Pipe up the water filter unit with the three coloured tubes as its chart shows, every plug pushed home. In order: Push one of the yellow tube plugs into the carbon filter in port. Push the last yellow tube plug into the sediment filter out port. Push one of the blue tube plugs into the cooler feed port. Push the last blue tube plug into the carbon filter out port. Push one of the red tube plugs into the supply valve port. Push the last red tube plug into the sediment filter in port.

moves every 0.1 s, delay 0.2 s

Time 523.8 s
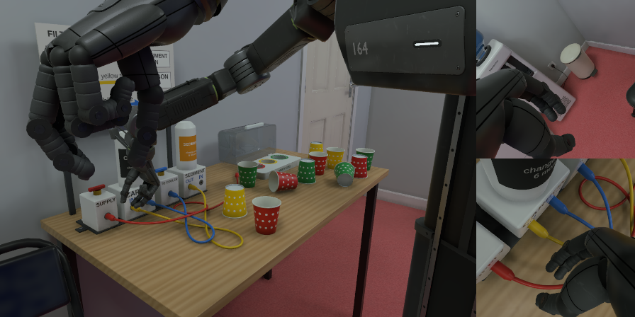C516 R438580442462583460544555571024t513521605i520558605m505558605r492534556l482532550e509502470 L479516307500600500585500552023t513479604i520443605m506443605r492466555l482467550e530438259

R542462489505463492500
R543462488505463493500
R544462488505462494500
R544462488505463495500
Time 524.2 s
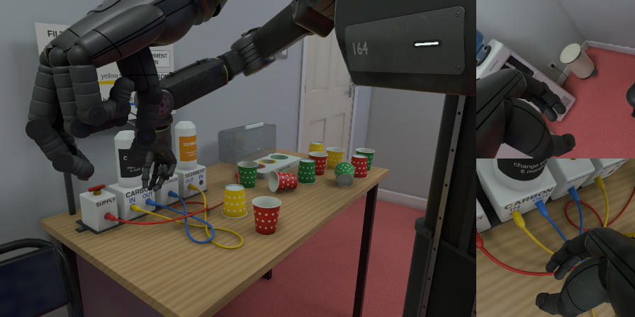C516 R452568439486588455516547587024t513521605i520558605m505558605r492534556l482532550e513491478 L479516307500600500585500552023t513479604i520443605m506443605r492466555l482467550e530438259

R544462488504462496500
R537469489503469497500
R524480493501480498500
hold
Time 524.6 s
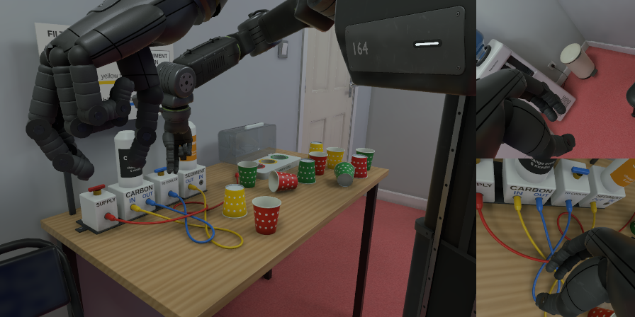C516 R466556435508591458481542589024t513521605i520558605m505558605r492534556l482532550e517478483 L479516307500600500585500552023t513479604i520443605m506443605r492466555l482467550e530438259

hold
hold
hold
hold
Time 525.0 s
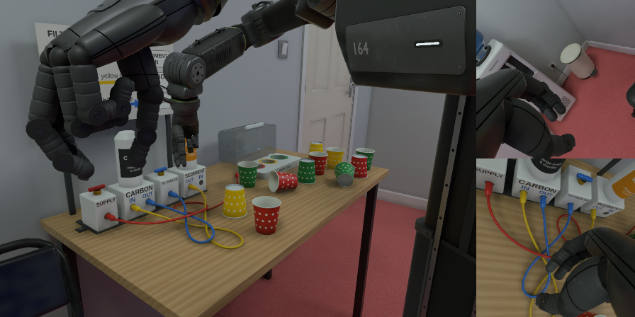C516 R469554435512591459475543587024t513521605i520558605m505558605r492534556l482532550e518476484 L479516307500600500585500552023t513479604i520443605m506443605r492466555l482467550e530438259

B499497496
B498492490
B497486482
B496481474
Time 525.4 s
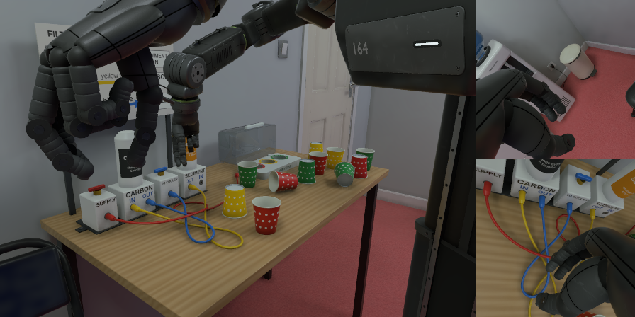C516 R470554437511591459476542587024t513521605i520558605m505558605r492534556l482532550e519476486 L478517308500600500586500551023t513479604i520443605m506443605r492466555l482467550e529438261

B495475466
R501500502 B494470459
B492465453
B491460446
